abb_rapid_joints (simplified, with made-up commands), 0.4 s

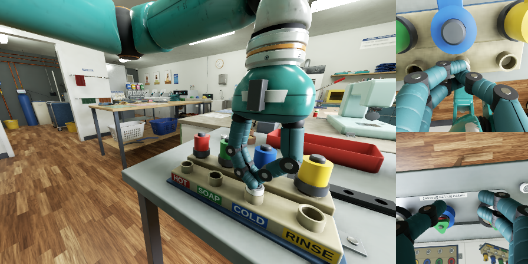R joints 120 88 -110 112 110 -77 -59, 405 -336 142, 1 0 -100, -15 99 -1, 40, tips 0 -29 146, 12 28 147, -12 28 146. L joints 86 59 -70 125 -88 88 -4, 351 132 69, 0 -1 -100, 4 -100 1, 0, tips 0 0 143, 12 -3 144, -12 -2 145. Torso joints 485. Base. Camera 171 68 188, 66 70 -28, 73 -68 0
T_ROB_R: MoveAbsJ [119.6,88.4,-109.9,111.5,109.7,-77.5,-58.9], v10, fine, tool0;
T_ROB_R: g_MoveTo 39.8;
T_ROB_R: Set_thumb [0.0,-28.8,145.5];
T_ROB_R: Set_index [11.5,28.3,146.8];
T_ROB_R: Set_middle [-11.5,27.8,146.3];
T_ROB_L: MoveAbsJ [86.0,59.2,-69.6,124.6,-87.7,87.8,-4.4], v10, fine, tool0;
T_ROB_L: g_MoveTo 0.0;
T_ROB_L: Set_thumb [0.0,0.0,142.8];
T_ROB_L: Set_index [11.5,-2.9,144.5];
T_ROB_L: Set_middle [-11.5,-1.8,144.6];
Set_torso [484.5];
Set_base [0.0,0.0,0.0];

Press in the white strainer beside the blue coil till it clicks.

T_ROB_R: MoveAbsJ [119.9,88.6,-109.8,111.4,109.7,-77.7,-59.0], v20, fine, tool0;
T_ROB_R: g_MoveTo 39.9;
T_ROB_R: Set_thumb [0.0,-29.1,145.6];
T_ROB_R: Set_index [11.5,28.2,146.9];
T_ROB_R: Set_middle [-11.5,27.1,146.2];
T_ROB_L: MoveAbsJ [85.2,58.7,-70.3,124.5,-89.1,87.0,-4.3], v20, fine, tool0;
T_ROB_L: Set_thumb [0.0,-19.3,130.0];
T_ROB_L: Set_index [11.5,12.7,136.5];
T_ROB_L: Set_middle [-11.5,15.9,135.8];
Set_torso [483.3];
Set_base [0.0,-0.2,0.0];
